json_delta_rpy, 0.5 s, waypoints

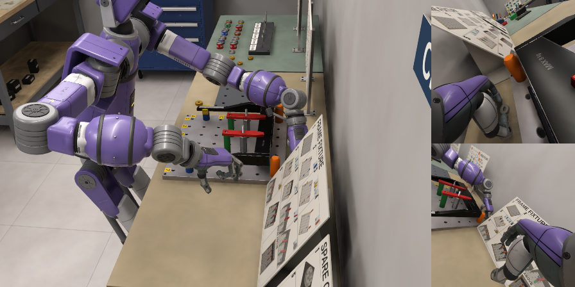R 392 -380 164, 14 10 -98, 80 57 17, 62, tips 15 8 124, 23 85 125, 6 85 126, -10 41 66. L 585 -69 -11, 0 0 -100, -25 97 0, 15, tips 17 -26 107, 17 -68 108, 6 -44 74, -10 -40 66. Base. Camera 557 -1335 924, -15 82 -55, 99 14 -6

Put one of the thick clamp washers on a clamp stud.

{"right": {"position": {"x": 0.2, "y": 0.3, "z": -0.1}, "thumb": {"thumb_x": 0.1, "thumb_y": -0.2, "thumb_z": 0.1}, "index": {"index_x": 0.0, "index_y": -0.2, "index_z": 0.0}, "middle": {"middle_x": 0.0, "middle_y": -0.2, "middle_z": 0.0}, "ring": {"ring_x": 0.0, "ring_y": 0.0, "ring_z": 0.1}}, "left": {"position": {"x": 0.3, "y": -1.3, "z": -10.3}, "rotation": {"roll": 0.0, "pitch": -0.1, "yaw": 0.0}, "grip": 0.08, "thumb": {"thumb_x": 0.9, "thumb_y": -4.3, "thumb_z": -0.5}, "index": {"index_x": 0.8, "index_y": 9.0, "index_z": 0.1}, "middle": {"middle_x": 0.0, "middle_y": 0.0, "middle_z": 0.1}, "ring": {"ring_x": 0.0, "ring_y": 0.0, "ring_z": 0.1}}, "base": {"forward": -0.2, "left": 0.0, "turn_left": 0.0}}
